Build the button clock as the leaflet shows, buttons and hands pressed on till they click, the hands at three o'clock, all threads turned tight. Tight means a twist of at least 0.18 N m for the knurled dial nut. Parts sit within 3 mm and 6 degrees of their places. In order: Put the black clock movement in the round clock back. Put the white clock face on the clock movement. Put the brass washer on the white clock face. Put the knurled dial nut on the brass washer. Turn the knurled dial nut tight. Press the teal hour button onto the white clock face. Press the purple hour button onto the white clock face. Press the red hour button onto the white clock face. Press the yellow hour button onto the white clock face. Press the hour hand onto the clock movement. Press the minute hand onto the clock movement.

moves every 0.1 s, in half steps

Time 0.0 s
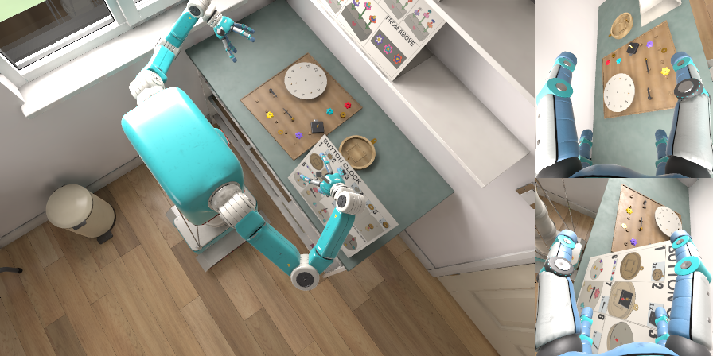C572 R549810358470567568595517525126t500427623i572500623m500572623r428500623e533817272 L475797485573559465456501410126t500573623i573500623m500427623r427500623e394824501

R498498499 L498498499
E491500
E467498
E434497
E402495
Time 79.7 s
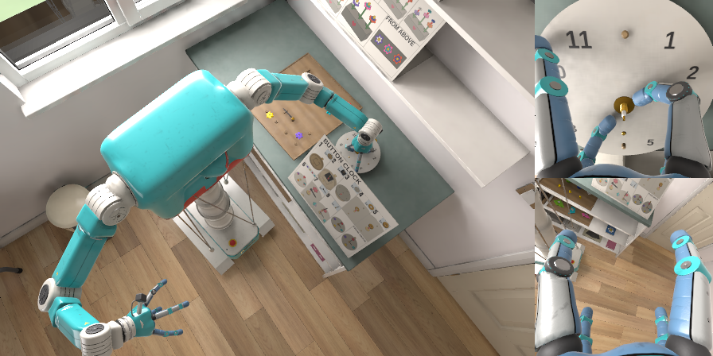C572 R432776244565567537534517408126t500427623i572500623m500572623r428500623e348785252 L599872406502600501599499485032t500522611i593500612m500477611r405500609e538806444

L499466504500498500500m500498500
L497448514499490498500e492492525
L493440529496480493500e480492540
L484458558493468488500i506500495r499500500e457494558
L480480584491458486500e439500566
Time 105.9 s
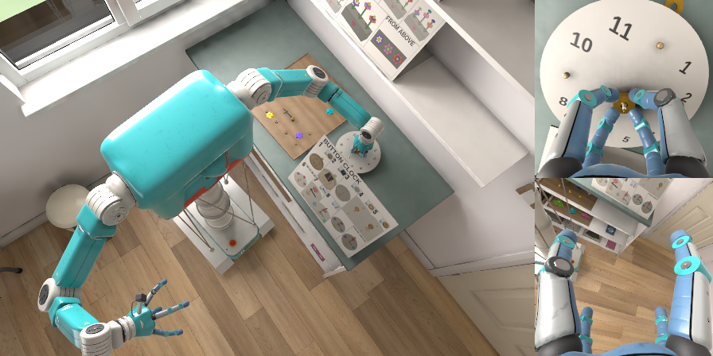C572 R432776244565567537534517408126t500427623i572500623m500572623r428500623e348785252 L600869407501600501598499522020t500517623i517500623m500484622r483500623e542799447

L498496500500606500500e509484506
L498496500500606500500
L500498500500606500500
L500498502500606500500
L500496502500606500500
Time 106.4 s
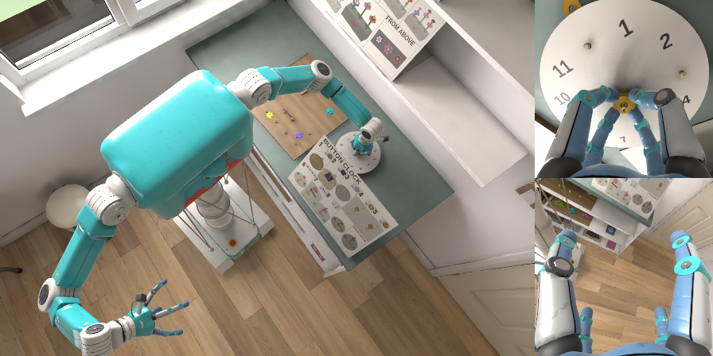C572 R432776244565566537534517408126t500427623i572500623m500572623r428500623e348785252 L600869406501600501571500429020t500517623i517500623m500484622r483500623e545794449

L500498500502606500500
L500498500502606500500i491501496r508501496e506488499
L498496501500606500500i491501497r508501496
L498498501500606500500i491501497r508501496
L500498500500606500500i491501496r508501496
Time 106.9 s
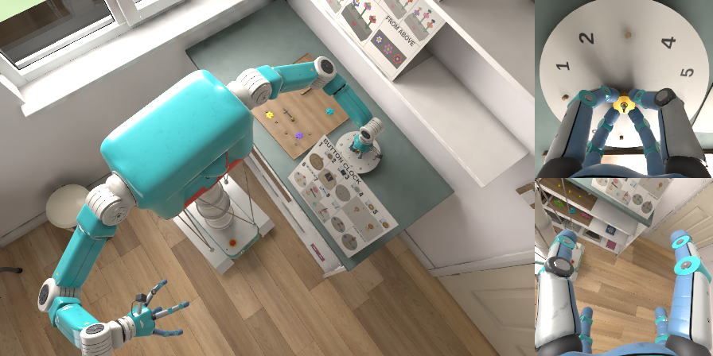C572 R433776244565567537534517408126t500427623i572500623m500572623r428500623e348785252 L600869406501600501477501403020t500517623i517500623m500484622r484500623e548789449

L500496500500606502500i491501496r508501497
L500496502500606502500i491501496r508501497
L498498501500606500500i491501496r508501496e504494501
L498498501500606498500i492502496r509502496
L498498501502606500500i491502496r509502496
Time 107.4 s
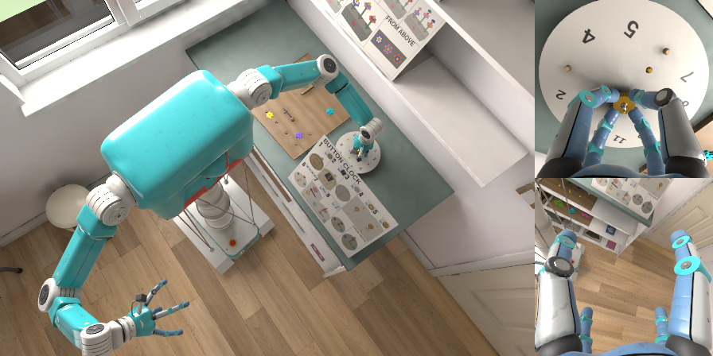C572 R432776244565566537534517408126t500427623i572500623m500572623r428500623e348785252 L600869406501600501406501467020t500517623i517500623m500484622r483500623e549786450

L500498500502606500500i491502496r508502497
L500496500500598500500t500496498i493501497m500505498r506501497
L500496500500562500500t500499499i498500499m500502499r502500499
Lt500501500i501500500m500499500r499500500
Lt500502500i502500500m500498500r498500500
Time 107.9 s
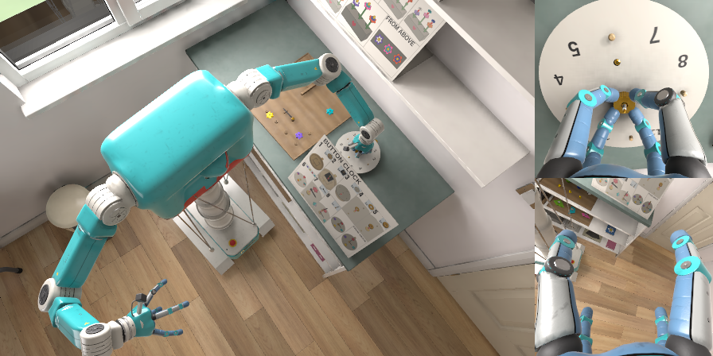C572 R432776244565567537534517408126t500427623i572500623m500572623r428500623e348785251 L600869406501600501406500534022t500518623i517500623m500483623r482500623e551784449

L500496502500500500500t500503500i503500500m500496500r497500500
Lt500503500i503500500
Lt500501500r498500500
L498498500t500501500i503500500r498500500
Lm500499500
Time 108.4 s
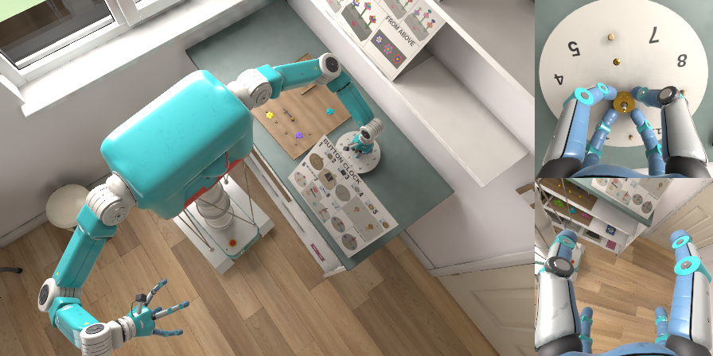C572 R432776244565567537534517408126t500427623i572500623m500572623r428500623e348785251 L600869407501600501406500534029t500521623i521500623m500479623r479500623e551784449

Lm500499500
L500498500500492500500r499500500
L500498500500456500500
L500498500498416500500e494514501
L500498502498398500500
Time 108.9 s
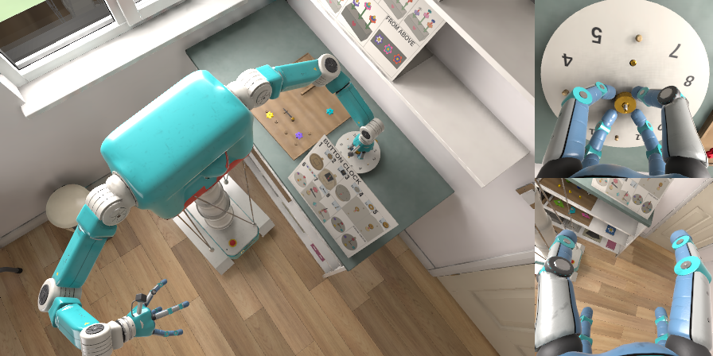C572 R432776244565567537534517408126t500427623i572500623m500572623r428500623e348785251 L600869406500600501400501491030t500522623i522500623m500479623r478500623e550785449

L499498504500394500500
L500496502500394500500
L498498500500394500500e492516500
L498498500500394500500
L500498502500394500500
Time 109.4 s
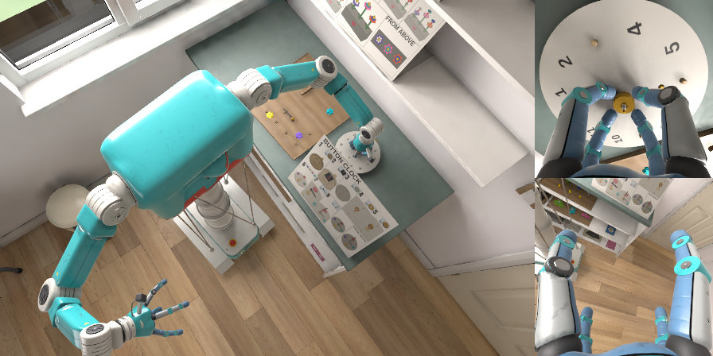C572 R432776244565566537534517408126t500427623i572500623m500572623r428500623e348785252 L600869407500600501454501411030t500522623i522500623m500478623r478500623e548788449

L500498502500394498500
L500498500500394498500
L500498500498394500500e488520499
L500498502498394500500
L498498501500394500500
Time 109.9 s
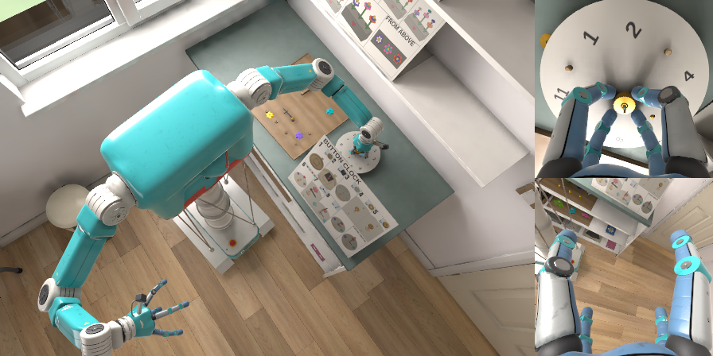C572 R432775244565567537534517408126t500427623i572500623m500572623r428500623e348785252 L600869407501600501551500414030t500522623i522500623m500478623r478500623e546792449

L498496500500394500500
L500498500500394500500e489522495
L500498500500394500500
L500498500500394500500
L500498500500394500500
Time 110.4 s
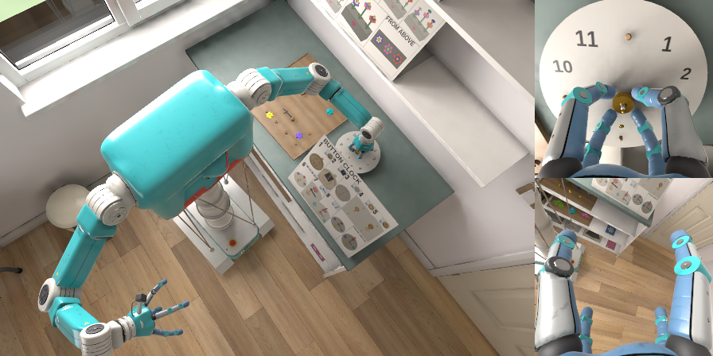C572 R432776244565567537534517408126t500427623i572500623m500572623r428500623e348785251 L600869406500600501600500498030t500522623i522500623m500478623r478500623e543797448

L500498502500394500500e486524490
L498498500500394498500
L498498500500394500500
L500498502500394500500
L500498502500394500500e485528484
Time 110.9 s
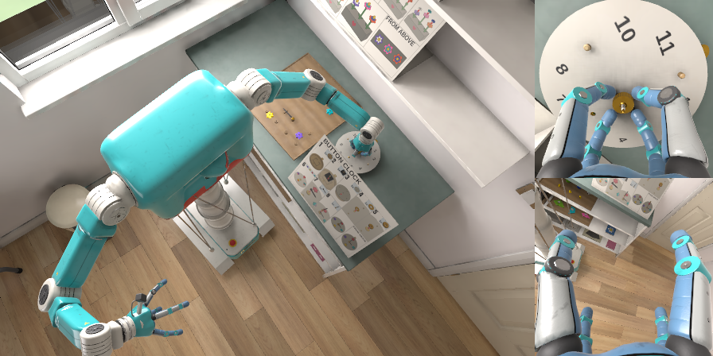C572 R432776244565567537534517408126t500427623i572500623m500572623r428500623e348785252 L600869407500600501555499583030t500522623i522500623m500478623r478500623e540803445

L500498500500394500500
L500498500500394500500
L500496500500394498500
L500498500500394498500
L500498500498402500500
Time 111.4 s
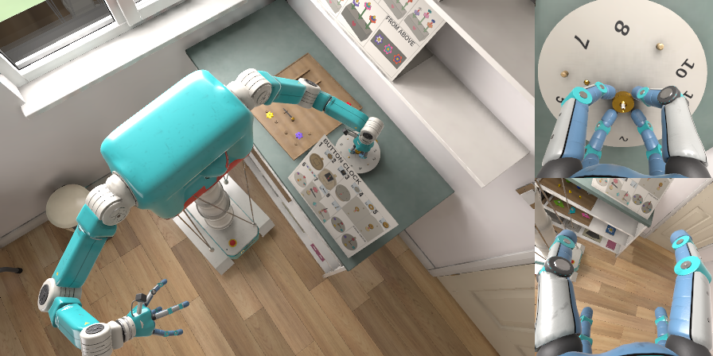C572 R432776244565567537534517408126t500427623i572500623m500572623r428500623e348785252 L600869406501600501459499591030t500522623i522500623m500478623r478500623e536810441

L498498500498440500500e490518483
L498498500500480500500
hold
L500498502500500500500
Lt500497501i495500500m500503501r504500500
Lt500496501i494500500m500504501r505500500
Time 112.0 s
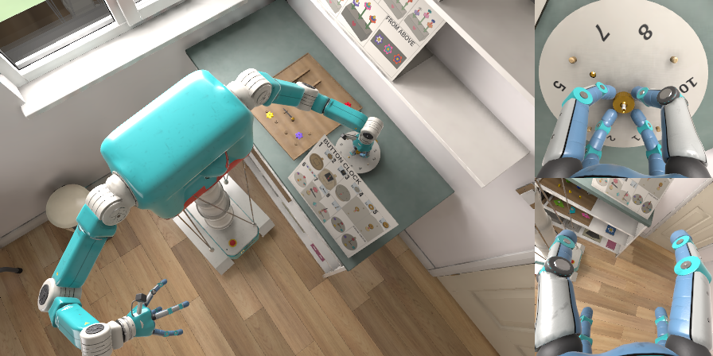C572 R432776244565567537534517408126t500427623i572500623m500572623r428500623e348785252 L600869406501600501444500583028t500520623i521500624m500479623r479500623e535812438

Lt500495500m500504500r505500500
Lt500494500i494500500m500506500r505500500
Lt500494500i499500500m500506500r505500500
Lt500498499i497500499m500502499r502500499
Lt500495497i491500496m500507496r507500496
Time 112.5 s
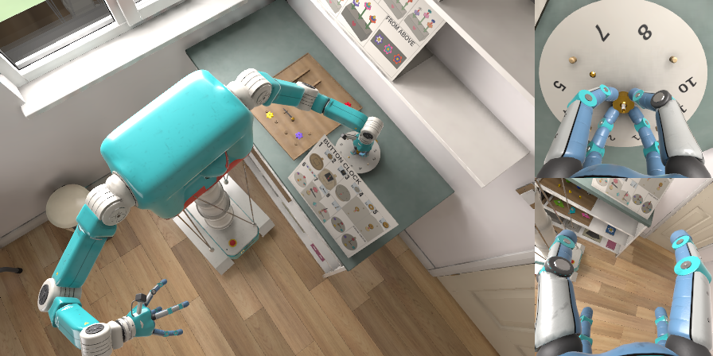C572 R432776244565566537534517408126t500427623i572500623m500572623r428500623e348785252 L600869407501600501444500583021t500517624i518500624m500482624r483500624e535812438

Lt500494496i490500495m500508495r508500496
Lt500495497i492500496m500506497r506500497
Li493500497
L500496502500508500500
L500496500500544500500m500506497
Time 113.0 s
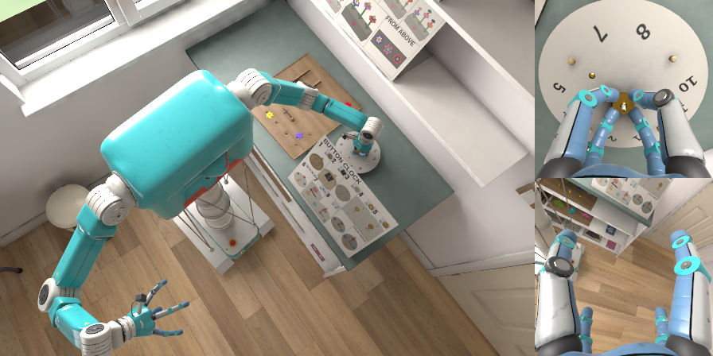C572 R432776244565566537534517408126t500427623i572500623m500572623r428500623e348785252 L600869407500600501450500586020t500517623i517500623m500483623r483500623e535812439

L500496500500584500500
L500496502500602500500r507500497
L500496502500606500500
L500496500500606500500t500495498i492500497m500507497
L500496500500606500500e511480513
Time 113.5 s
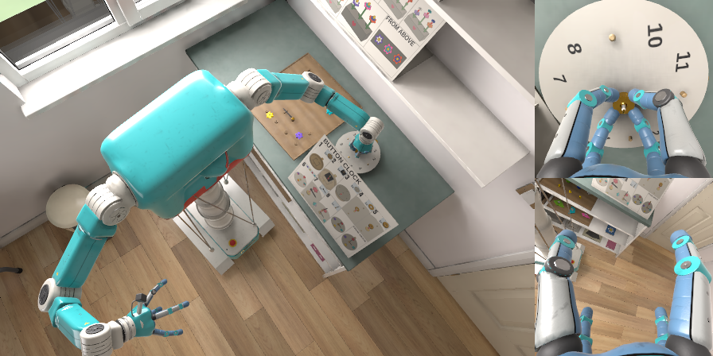C572 R432776244565567537534517408126t500427623i572500623m500572623r428500623e348785252 L600869407500600501542499591020t500517623i517500624m500483623r483500623e539805444

L500496502500606500500
L500498500500606500500i492500496
L500496500500606500500
L498496500500606500500
L498496500500606500500
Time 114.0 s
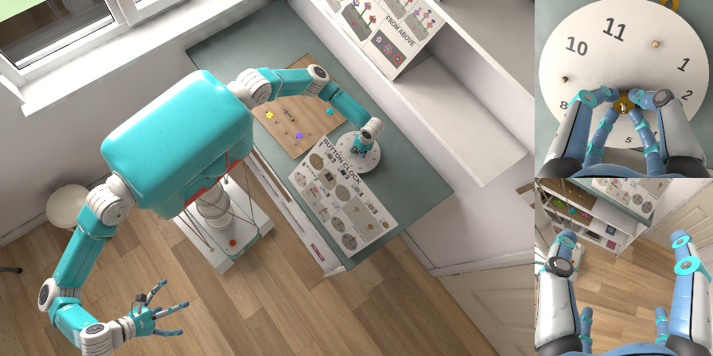C572 R433776244565567537534517408126t500427623i572500623m500572623r428500623e348785252 L600869407500600501599500512020t500517623i517500623m500483623r483500623e542799447

L500496500500606500500t500494498m500508497r508500497e509484504
L500496500500606500500t500494497i491500496
L500496502500606500500
L500498502500606500500r508500496
L500498502500606500500
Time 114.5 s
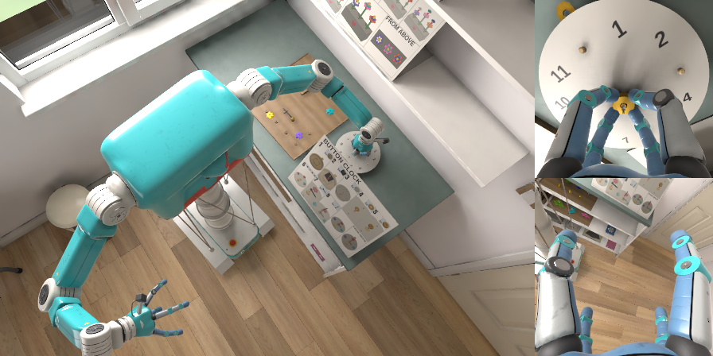C572 R432776244565567537534517408126t500427623i572500623m500572623r428500623e348785252 L600869407500600501563501422020t500516623i517500623m500483623r483500623e545794449

L498496500500606500500
L498496500500606500500e506488501
L500496500500606500500
L500496502500606500500
L500498502500606500500
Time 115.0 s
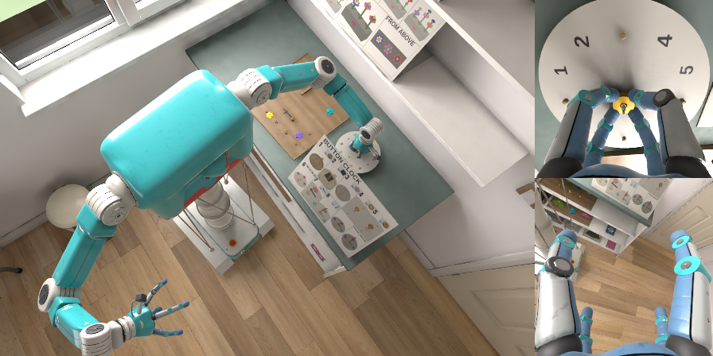C572 R432776244565567537534517408126t500427623i572500623m500572623r428500623e348785252 L600869407501600501468501405020t500516623i517500623m500483623r483500623e548789449

L500498500500606500500
L500496500500606500500
L500496500500606500500e504492501
L500496502502606500500
L498498501502608500500
